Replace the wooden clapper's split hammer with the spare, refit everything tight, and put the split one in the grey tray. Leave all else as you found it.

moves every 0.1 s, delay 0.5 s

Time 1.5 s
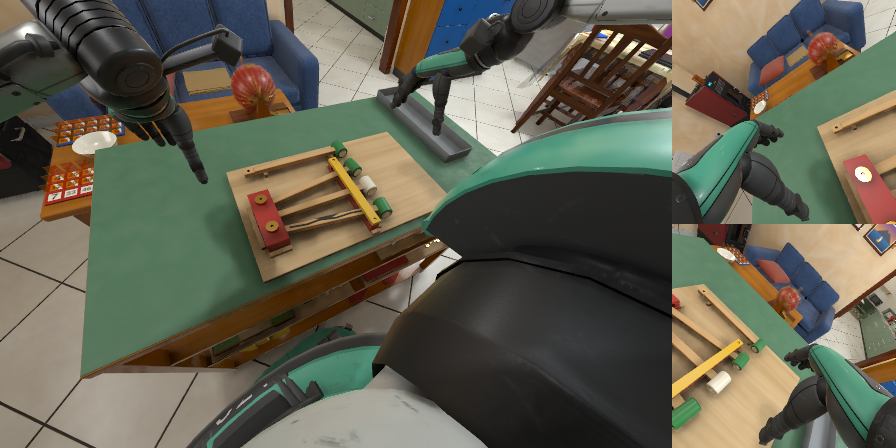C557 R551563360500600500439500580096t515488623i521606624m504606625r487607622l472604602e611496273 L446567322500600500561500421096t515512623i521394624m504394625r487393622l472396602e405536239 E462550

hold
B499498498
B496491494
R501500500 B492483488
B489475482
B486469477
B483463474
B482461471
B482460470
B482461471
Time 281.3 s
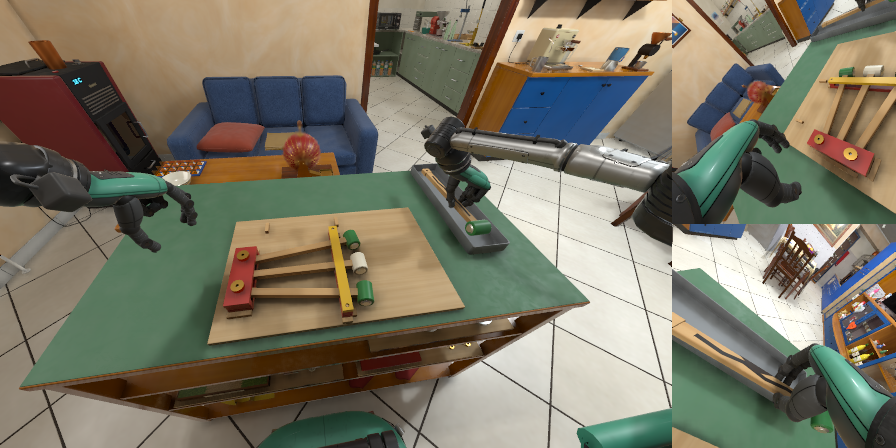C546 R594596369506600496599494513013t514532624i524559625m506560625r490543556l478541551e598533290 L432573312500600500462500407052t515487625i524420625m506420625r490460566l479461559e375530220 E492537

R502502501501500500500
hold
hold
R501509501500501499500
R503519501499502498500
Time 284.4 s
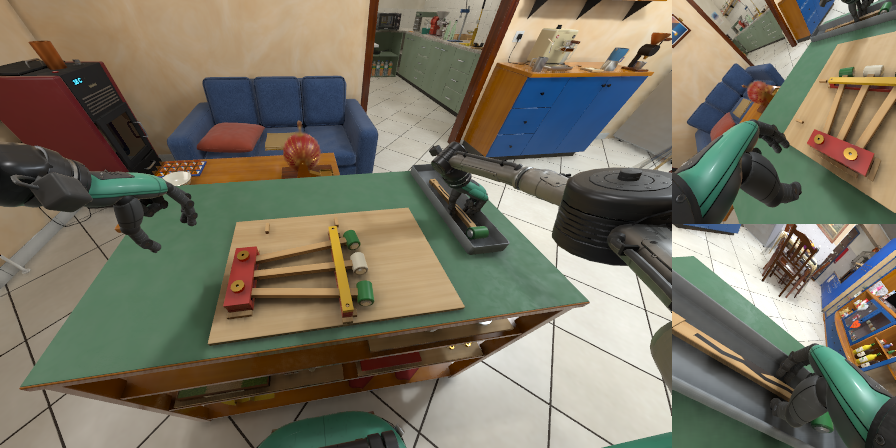C546 R604615378507600496599493510032t514524624i524570626m507570625r490540564l478539558e587544295 L432573312500600500462500407052t515487625i524420625m506420625r490460566l479461559e375530220 E492537

R502466487
R504464479
R505464471
R505463467500500500500
R505466467
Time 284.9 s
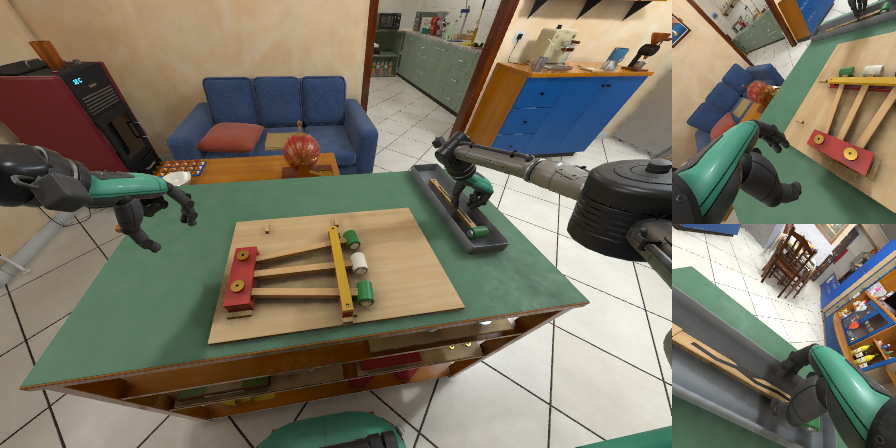C546 R604605376507600496599493511032t514523624i524570626m507570625r490540566l478539559e591539294 L432573312500600500462500407052t515487625i524420625m506420625r490460566l479461559e375530220 E492537

R505470470
R504478478
R502486486
R501493493
hold
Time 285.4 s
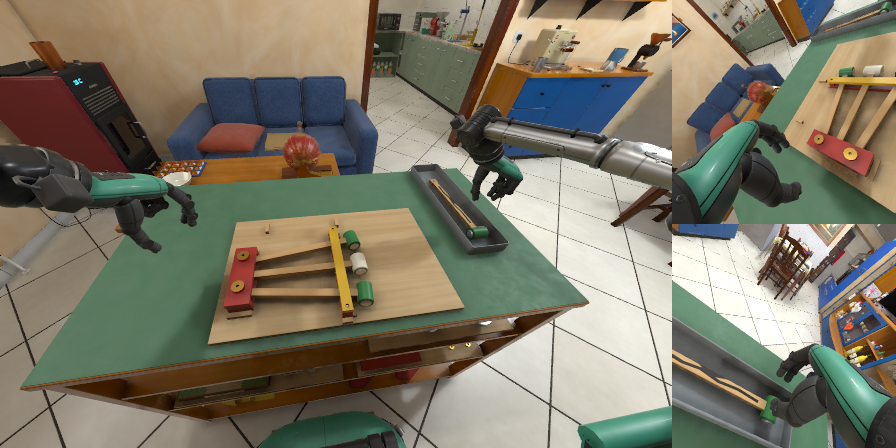C545 R606587362507600497599493511032t514523624i524570626m507570625r490540566l478539559e608530282 L432573312500600500462500407052t515487625i524420625m506420625r490460566l479461559e375530220 E492537

hold
hold
hold
hold
hold
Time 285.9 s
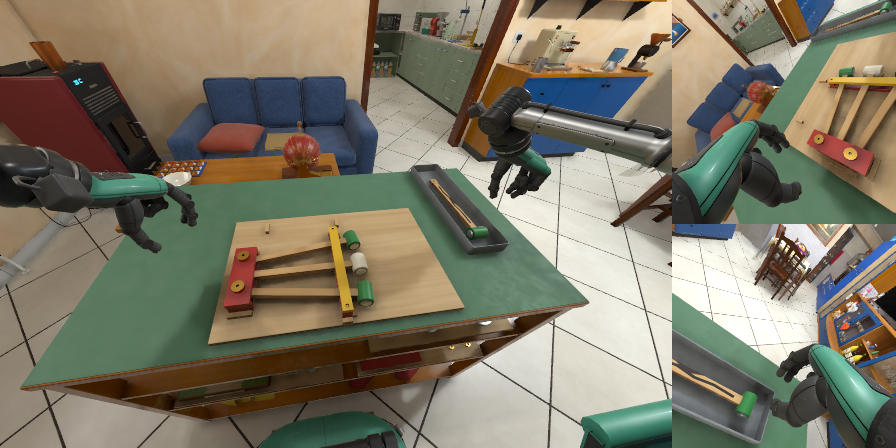C545 R607580355507600497599493510032t514523624i524570626m507570625r490540566l478539559e613528276 L432573312500600500462500407052t515487625i524420625m506420625r490460566l479461559e375530220 E492537

hold
hold
hold
hold
hold
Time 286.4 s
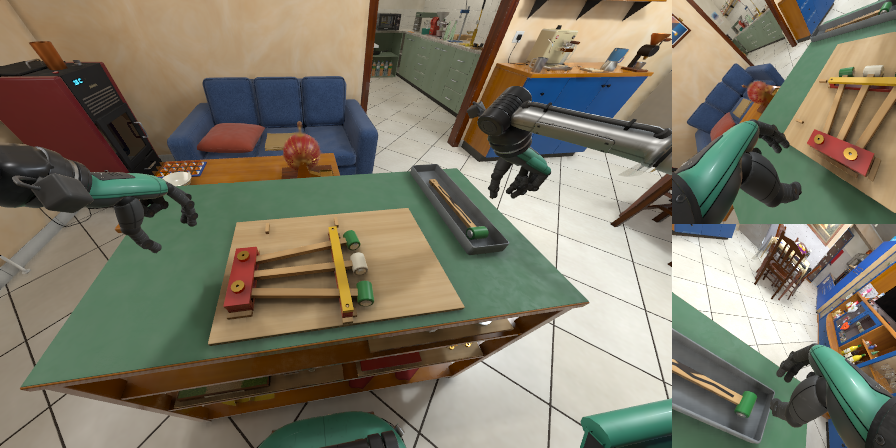C545 R607580355507600496599493510032t514523624i524570626m507570625r490540566l478539559e613528276 L432573312500600500462500407052t515487625i524420625m506420625r490460566l479461559e375530220 E492537

hold
hold
hold
hold
hold
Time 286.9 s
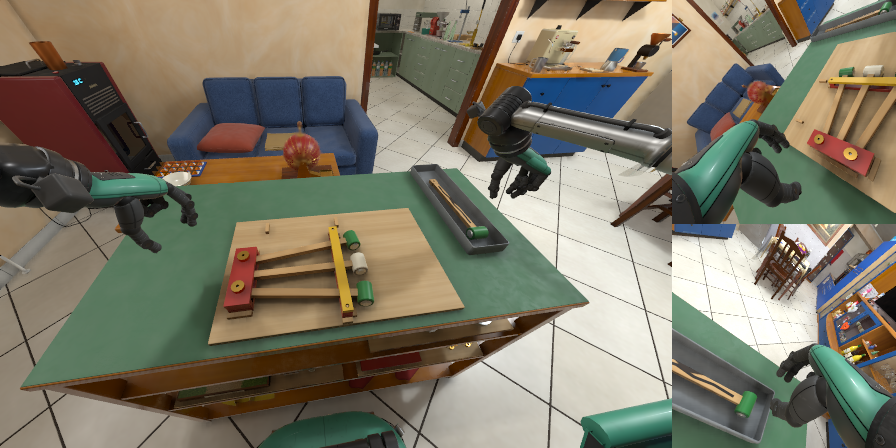C545 R607580355507600496599493510032t514523624i524570626m507570625r490540566l478539559e613528276 L432573312500600500462500407052t515487625i524420625m506420625r490460566l479461559e375530220 E492537

done
